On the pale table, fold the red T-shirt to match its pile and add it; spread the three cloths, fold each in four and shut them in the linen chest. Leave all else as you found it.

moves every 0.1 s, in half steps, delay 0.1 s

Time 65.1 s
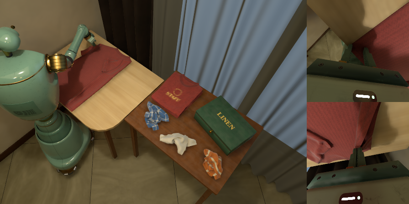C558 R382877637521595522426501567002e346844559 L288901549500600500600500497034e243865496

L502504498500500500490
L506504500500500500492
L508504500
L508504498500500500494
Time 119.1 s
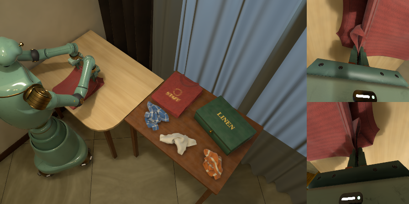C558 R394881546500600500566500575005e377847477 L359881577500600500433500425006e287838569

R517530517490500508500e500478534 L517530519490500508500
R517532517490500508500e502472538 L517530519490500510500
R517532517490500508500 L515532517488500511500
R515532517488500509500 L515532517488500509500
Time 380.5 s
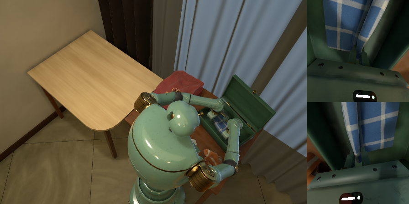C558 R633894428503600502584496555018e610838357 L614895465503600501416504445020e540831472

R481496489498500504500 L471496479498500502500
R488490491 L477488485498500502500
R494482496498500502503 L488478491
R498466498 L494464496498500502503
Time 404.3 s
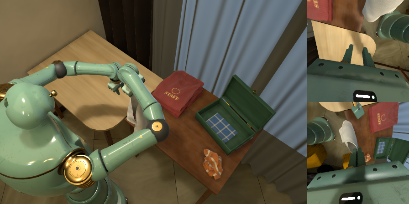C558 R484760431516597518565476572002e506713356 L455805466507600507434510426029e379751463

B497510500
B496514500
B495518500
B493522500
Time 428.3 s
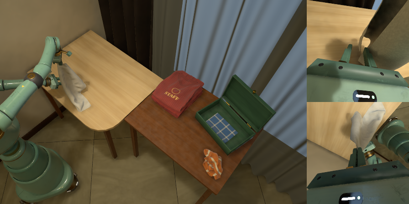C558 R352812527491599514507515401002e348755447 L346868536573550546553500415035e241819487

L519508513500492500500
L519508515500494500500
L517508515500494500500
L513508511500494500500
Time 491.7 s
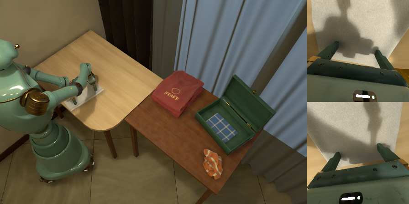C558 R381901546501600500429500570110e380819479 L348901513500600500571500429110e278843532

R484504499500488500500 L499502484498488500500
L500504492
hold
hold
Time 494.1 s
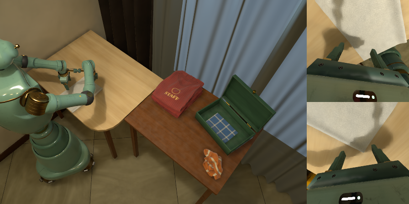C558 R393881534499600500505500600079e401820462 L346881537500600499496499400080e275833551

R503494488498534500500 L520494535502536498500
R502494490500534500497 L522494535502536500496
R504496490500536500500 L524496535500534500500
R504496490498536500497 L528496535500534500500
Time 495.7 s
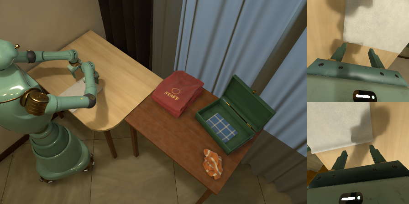C558 R394879529499600499566501575067e404820458 L361879558500600500434500425067e288826555

B479500500
B465501500
B453501500
B446501500
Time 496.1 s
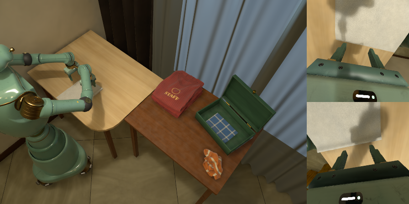C558 R386879521499600499566501575067e398820452 L353879550500600499434500425067e282826548

B442501501
B444501501
B449501500
B460501500
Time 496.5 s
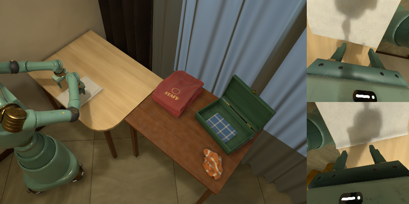C558 R368878501500600499566501575067e379820430 L335878530501600500434500425067e262826527

B473501500
R504502504
hold
hold
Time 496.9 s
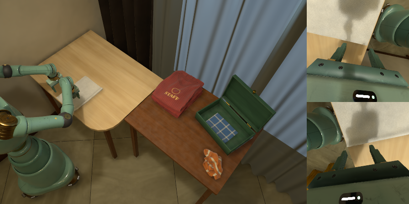C558 R363878496500600499566501575067e374820425 L330878525501600500434500425067e257826522

hold
hold
L498498498
hold
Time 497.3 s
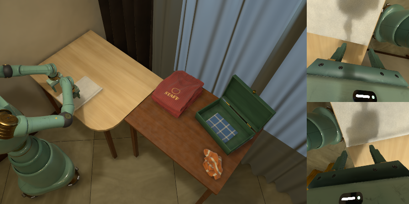C558 R363878496500600499566501575067e374820425 L330879525500600500434500425067e258826522

hold
hold
hold
R496500496504500496500 L498500496504500496500
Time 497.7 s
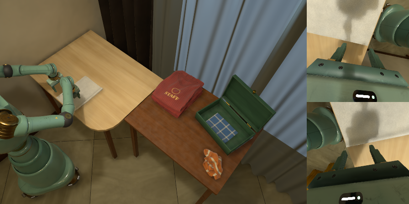C558 R363879496499600499566501575067e374820425 L330879525500600500434500425067e258826522

R494500492510500492500 L496500490510500492500
R489502486517500485500 L493500482517500485500
R485502483523500481500 L491502478523500481500
R483504481525500479500 L489504478525500479500
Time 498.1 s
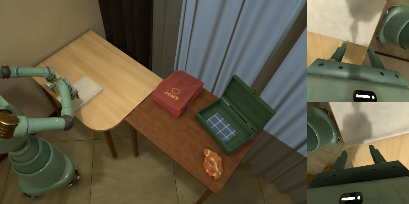C558 R362879495508599509566488574067e375821421 L329879523509599509435512425067e253828522

R485506483525500479500 L491506478525500479500
R485508485523500479500 L493508480523500479500
R487508487523500479500 L491508482523500479500
R487510487525500477500 L491510484525500479500
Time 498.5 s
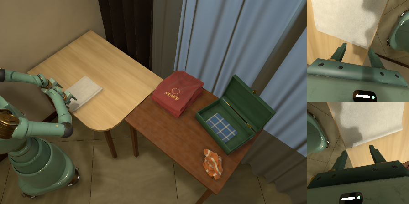C558 R358880491523594526562465570067e375826412 L327880519524593527439536430067e244833519

R489510486525500477500 L491510486525500479500
R489512488523500479500 L491512486523502481500
R492516490523500481500 L491516488521502481500
R490524490521500483500 L491524488521500483500
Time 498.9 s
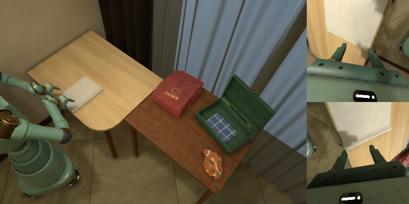C558 R356884488539581544554441561067e372831403 L325884515539581544446559439067e236836516

R490532490519500483500 L491532488519500483500
R492540490519500483500 L494540490519500483500
R494544490517500485500 L492544492517500483500
R496538492513500487500 L494538494513500487500
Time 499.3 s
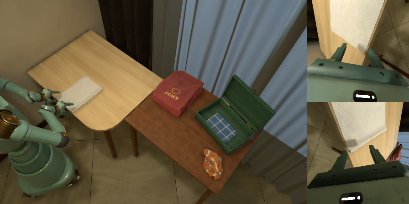C558 R354892486548569554546428551067e367836399 L324892514548569554455573449067e232839511

R496526496510500492500 L496526496510500492500
R498514498 L498514498
R500504500502500498500
hold
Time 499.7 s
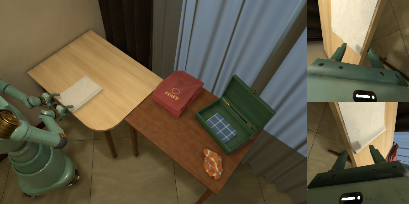C558 R354896486551564557543424548067e365837399 L323896513551564557457577452067e232840510

hold
R500508500 L500506500
R498516500 L500516502
R498526500 L502524504
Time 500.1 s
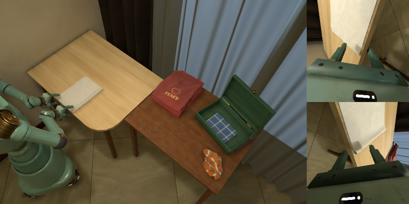C558 R354897486551564557542423548067e365837399 L323897513551565557457576452067e232840509

R498530502e497500512 L504530506
R500530502 L506530506
R502526504500498502500 L506526508
R502518504 L506518508500502500500
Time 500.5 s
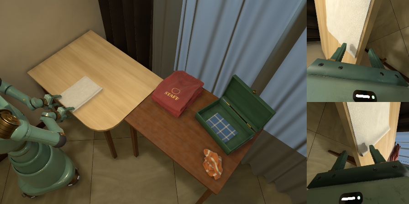C558 R354904487551564558542423548067e363838402 L324904515550564557457576452067e235841508

R504510504 L506510506
hold
R500502500
L500500500
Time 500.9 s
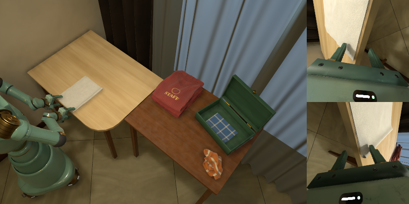C558 R354905487550564558543423548067e363838402 L325905516551564557457576452067e236841509

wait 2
R500502498 L500500500
R500504498 L500504500
R500506500 L500506500
R500506500 L498506498
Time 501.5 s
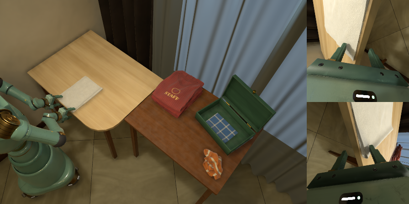C558 R354906487550564558543424548067e363838402 L325906516551564557457577452067e236841508

R500506500 L498506498
R500506500 L500506498
L500504500
R498502500 Le504498504
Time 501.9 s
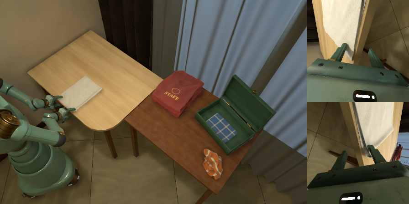C558 R354907487550564558543423548067e362838403 L325907516551564557457577452067e236841508

hold
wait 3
L500502500
hold
hold
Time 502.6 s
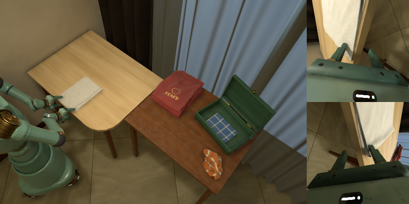C558 R354908487550564558543423548068e362838403 L325907516551564557457577452067e237841508

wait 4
R500502500
hold
hold
R498500496 L496502496
R494500492 L494502492
R489502488 L489502486
R487500485 L485500483
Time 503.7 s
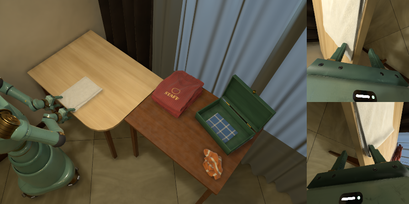C558 R353908486550564558543423548068e362839402 L325907515551564557457577452067e236841508

R485500483 L483500481
R487500483 L483502481
R489500486 L487502485
R494502490 L492500490
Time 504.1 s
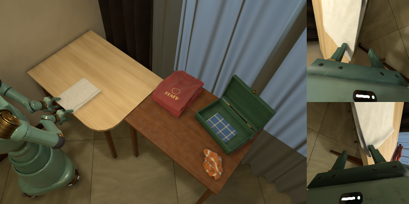C558 R350907483550564558543423548068e361840399 L321907511551564557457577452067e233842506

R496502494 L494500494
hold
hold
R500500500 L500502500
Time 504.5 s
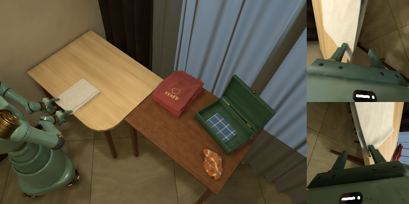C558 R350908482550564558542423548068e361840399 L320907510551564557457577452067e232842506

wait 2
R504496504500502498497 L502498504502498498497
R508492510502502496500 L506494508
R511490514504502496493 L511490514504500496493
R515488517508500494482 L517486517508500494483
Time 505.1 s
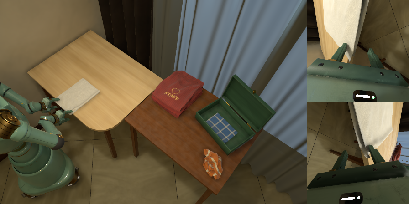C558 R351907483552563558541422547058e360840400 L321906511552563558459578453058e233842506

R515488517508500494500 L515488515508500494500
R511490514506500496487 L511490512506500494486
R504488506e506496506 L504488506e504496508
R498488496500500500488 L498490498500500500489
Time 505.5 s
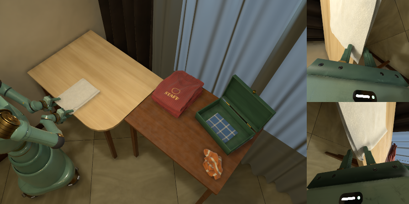C558 R353904486554558561539419543034e361840401 L324904514554557561462582457033e234842506

R496486494500500500500 L496488494
R496490494500500500490 L496488494500500500490
R496490494 L496490496
R496492494500500500494 L496492496500500500494
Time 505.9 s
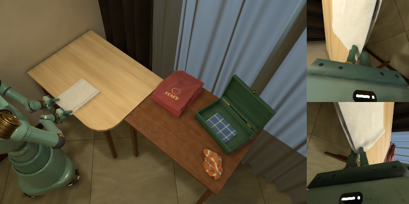C558 R353902485554558561539419543012e362839399 L323902513554557561462582457013e233842507

R496496496 L496496494
R494500494 L496500494500500500497
hold
L496506496
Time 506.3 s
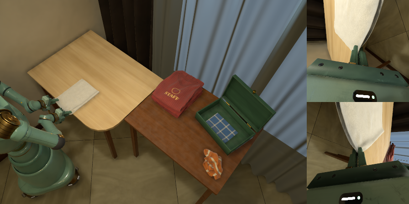C558 R352901485554558561538418543004e362839399 L323900512555557562463582458003e232842507

hold
hold
hold
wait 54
R498496498498500502500 L494502496494500504500
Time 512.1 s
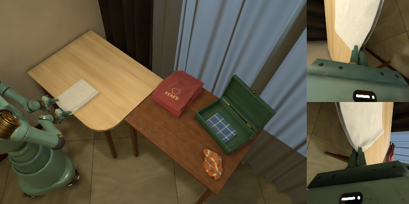C558 R352901484554558561538418543004e362839399 L322900512555556562463583458003e232842507

R498488498494500504500 L494494492492500506500
R498480498490500508500 L492486492488500511500
R498472496488500511500 L492476490487500513500
R498468496486500511500 L494470492485500513500
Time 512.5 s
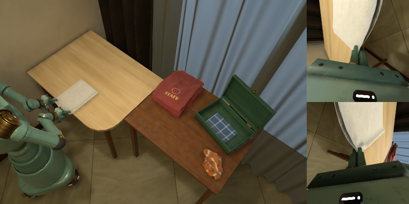C558 R351897484551564557543423548003e364838397 L321897511551564557457577452003e230841508

R498466498486500511500 L494470494485498513500
R498464498485500515500e518488505 L496466496483498515500
R498462496481500517500e518486507 L496464496481500519500
R496458494479500519500e514488509 L496458496479500519500
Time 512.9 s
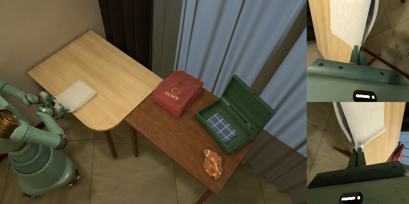C558 R350890483545574550549433555003e366837397 L320891510544575550451566444003e229840510

R494454494477502519500e511490514 L496452494477500519500
R494450494477502519500 L496450494477500521500
R496450496477500521500 L496452496477498521500e528498505
R496454494477500521500 L496454494477498521500
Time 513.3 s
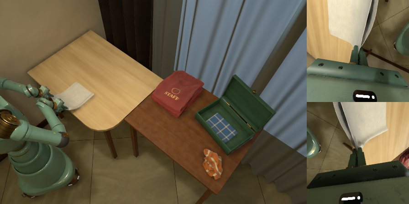C558 R349879482531588535559453566003e370834401 L318880508531589534441546433003e233839512

R494460494475500521500 L496458494477500521500
R494468494475500519500 L496466494477500521500
R496478496477500519500 L496478496479500521500
R500488502481502517500 L502488502481500519500
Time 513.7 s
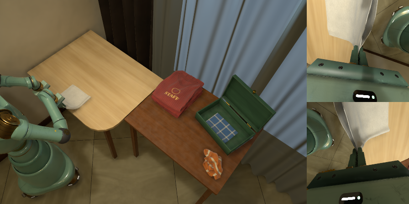C558 R348872480519596521563472572003e371832405 L317873507518596520436527428003e238839512

R508496510485502515500 L510496510483500515500
R521498523487500513500 L521500523487500513500
R530500533486500511500 L530500535488500511500
R530500533490500508500 L528500533490498508500
